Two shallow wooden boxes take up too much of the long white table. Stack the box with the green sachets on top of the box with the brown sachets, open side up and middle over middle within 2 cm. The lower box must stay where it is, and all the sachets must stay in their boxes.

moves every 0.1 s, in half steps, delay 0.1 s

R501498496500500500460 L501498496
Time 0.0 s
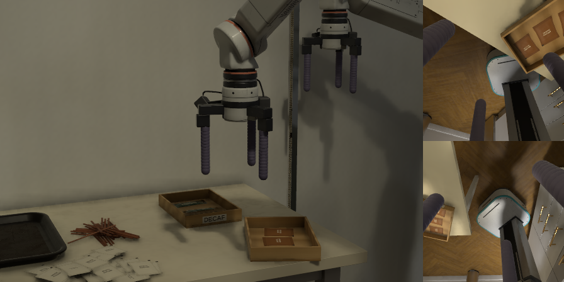C511 R576548676500600500539500592116e668518676 L512574567500600500539500592116e566456504

R495504495500496500460
R483512491500490500460
R466524488500482500460
R452536486502472500460
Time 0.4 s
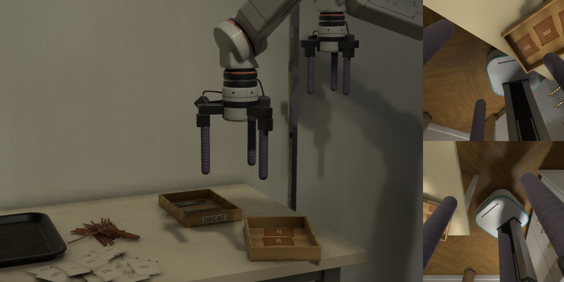C511 R573550675500600500534500594072e667518676 L513574567500600500539500592116e566456504

R442542482502468500467
R439546479500466502500 L502498498
R439546479500464502500
R441546480502464502500
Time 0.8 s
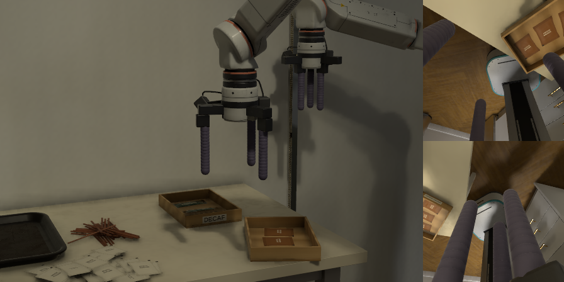C511 R560561672500600500509500600038e657521675 L512574567500600500539500592116e567456504

R439546479502466502500
R439548479500466502500
R436546481500464502500
R438548481502464502500
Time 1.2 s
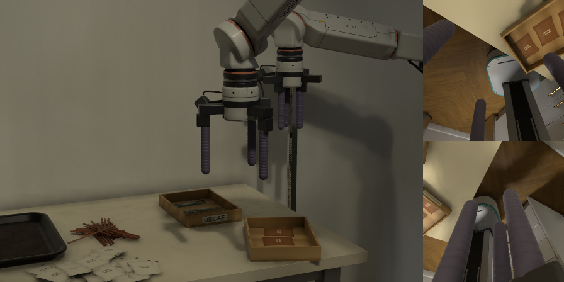C511 R546572668500600499482501598038e645524673 L513574567500600500539500592116e567455504

R439546479502466502500
R439546479502466502500
R438546481502464502500
R438546481500464502500
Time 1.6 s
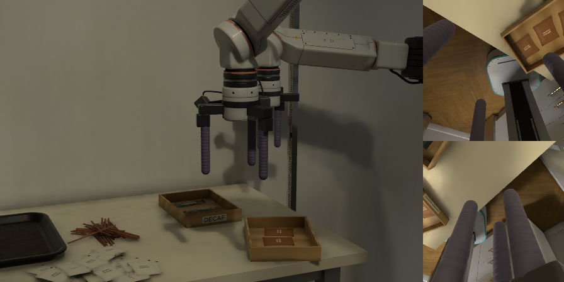C511 R532583664500600500456500590038e632527669 L513574567500600500539500592116e567455504

R436546481500464502500
R437548479502464502500
R441546480502466502500
R444540482502468502500
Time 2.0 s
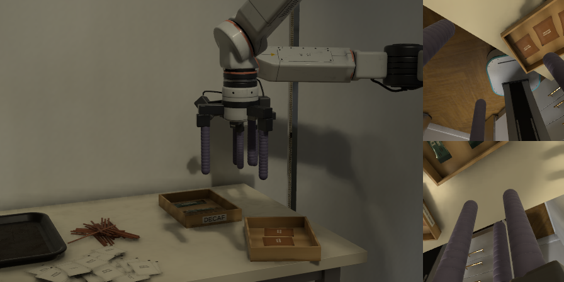C511 R518594660500600499433501575038e618531661 L512574567500600500539500592116e567455504

R454532486502474502500
R469522491502482502500
R483512495502490502500
hold
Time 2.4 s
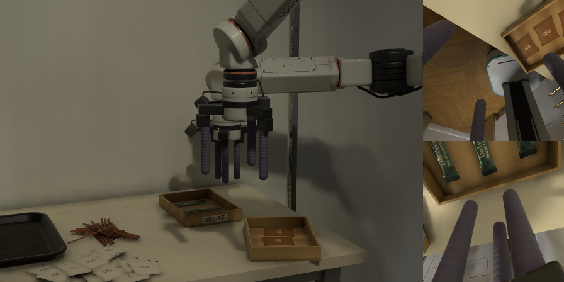C511 R508601657500600500421500562038e608533654 L512574567500600500539500592116e567455504

hold
hold
hold
hold
R503494494
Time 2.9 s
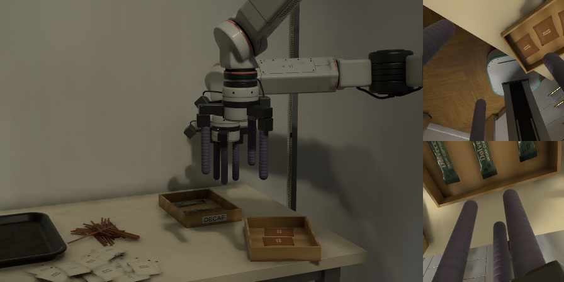C511 R508601657499600500421499561038e607534653 L513574567500600500539500592116e567455504

hold
hold
hold
R500512498
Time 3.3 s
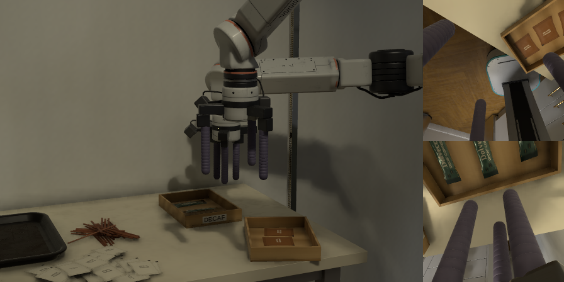C511 R508601657499600500421499561038e608533653 L513574567500600500539500592116e567455504

R500526498
R500538498
R500542498
R502542498
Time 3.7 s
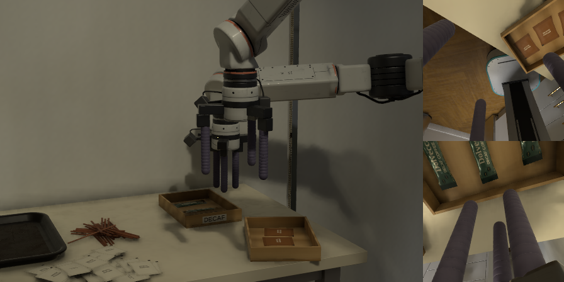C511 R508608657499600500421500561038e607536652 L513574567500600500539500592116e567455504

R502534498500500502500
R502526498e494526489
R502518498
R501510496
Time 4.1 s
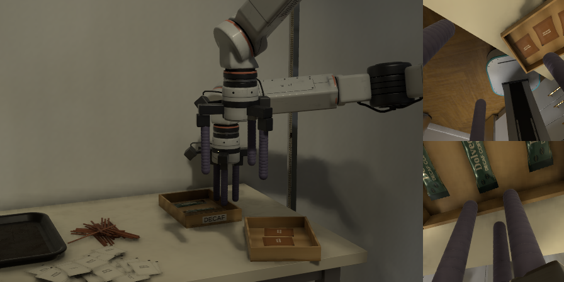C511 R508616657499600499421499561038e607541651 L513574567500600500539500592116e567455504

hold
hold
R502496498500500500462
hold
hold
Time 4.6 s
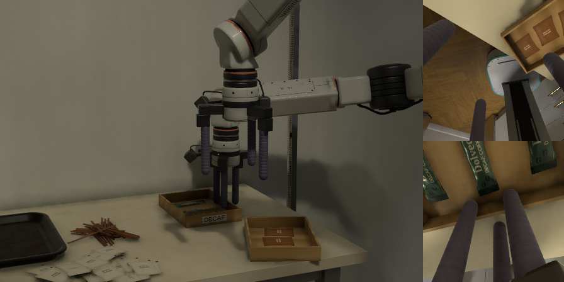C511 R508617657499600499421499561038e607542651 L513574567500600500539500592116e567455504

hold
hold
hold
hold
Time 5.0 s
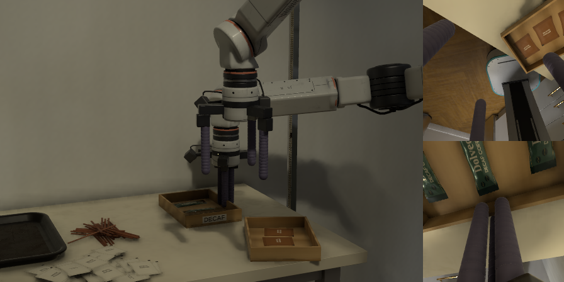C511 R508617657499600499421500561011e607542651 L513574567500600500539500592116e567455504

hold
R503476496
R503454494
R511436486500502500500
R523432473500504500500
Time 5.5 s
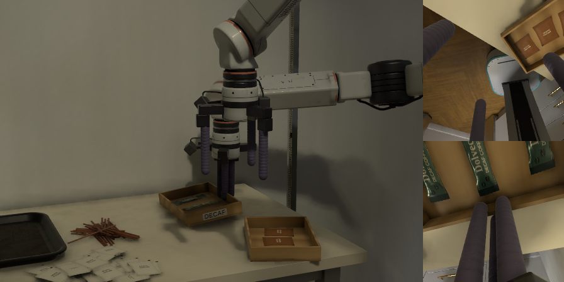C511 R508610657499600499421499562015e607540652 L512574567500600500539500592116e567455504

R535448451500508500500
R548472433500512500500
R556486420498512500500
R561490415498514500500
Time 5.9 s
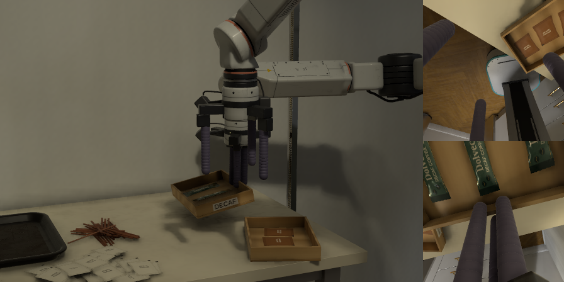C511 R517601646498600500426498567015e614536658 L513574567500600500539500592116e567455504

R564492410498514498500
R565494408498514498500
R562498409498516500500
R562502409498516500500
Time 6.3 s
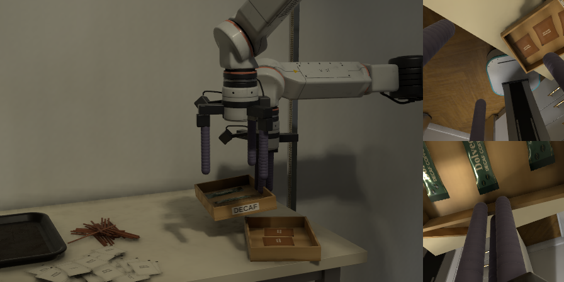C511 R530600626498600500433499575012e622538663 L513574567500600500539500592116e567455504

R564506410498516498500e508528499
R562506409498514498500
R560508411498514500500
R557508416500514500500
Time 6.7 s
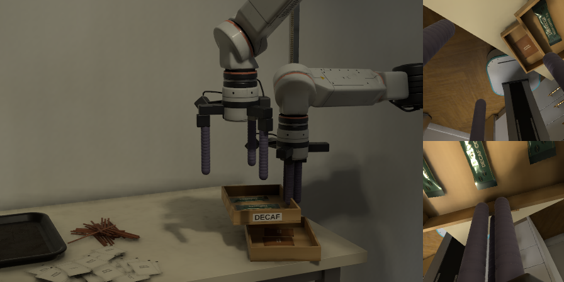C511 R544602607499600500443499582011e625543663 L513574567500600500539500592116e567456504

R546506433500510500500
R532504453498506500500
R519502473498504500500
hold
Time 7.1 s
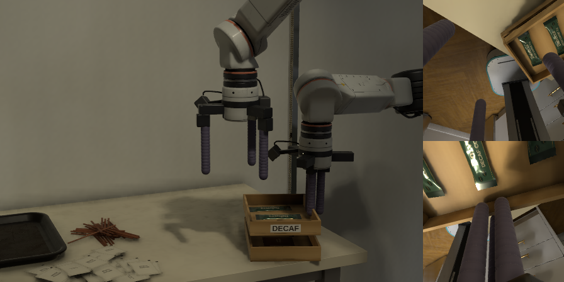C511 R553604594499600500449500586011e625547662 L513574567500600500539500592116e567456504

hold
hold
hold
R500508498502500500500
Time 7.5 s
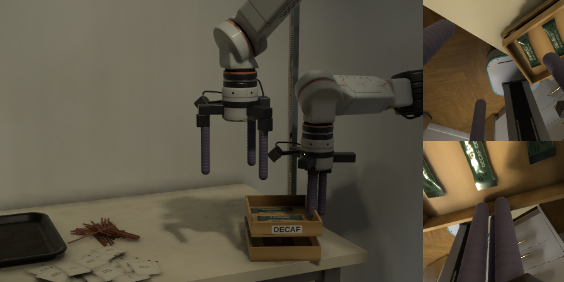C511 R553604594499600499449500586011e624547662 L512574567500600500539500592116e567456504

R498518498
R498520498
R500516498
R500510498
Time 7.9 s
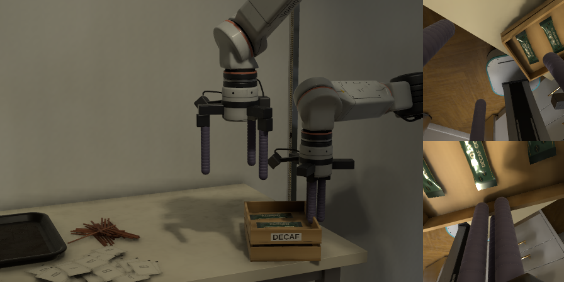C511 R553608594499600500449499586011e624549661 L512574567500600500539500592116e567456504

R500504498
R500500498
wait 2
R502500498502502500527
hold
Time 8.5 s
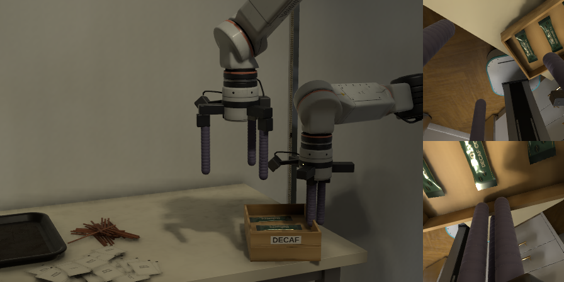C511 R553609594499600500449499586011e624550661 L513574567500600500539500592116e567456504

R500500498500500500500
hold
hold
hold
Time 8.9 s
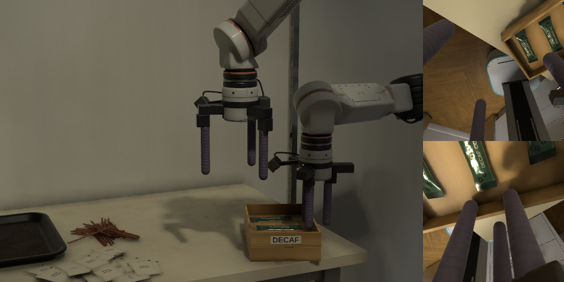C511 R553609594499600500450499586038e624550661 L512574567500600500539500592116e567456504

R502488498
R502470498
R500446498
R500424498
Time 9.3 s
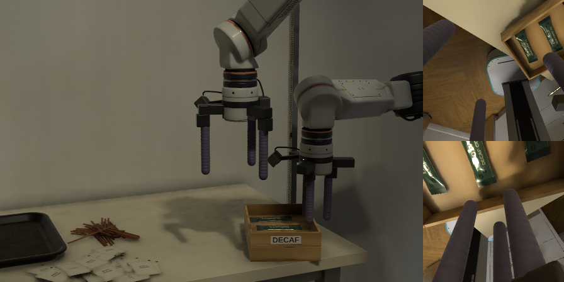C511 R553605594499600500450499586038e624548661 L513574567500600500539500592116e567456504

R502410498500500500540
R503404496500500500540
R503414496500500498540
R502434498500500498530
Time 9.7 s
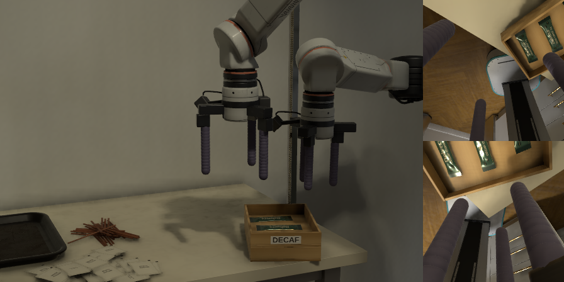C511 R553585594498600500450499586074e622538663 L513574567500600500539500592116e567456504

R500458498
R500480498
hold
hold
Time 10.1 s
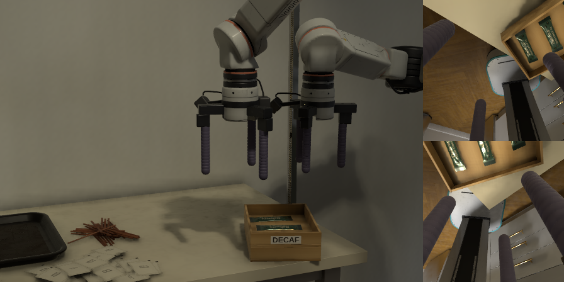C511 R553578594499600500450499586090e620533663 L512574567500600500539500592116e567456504

hold
hold
hold
hold
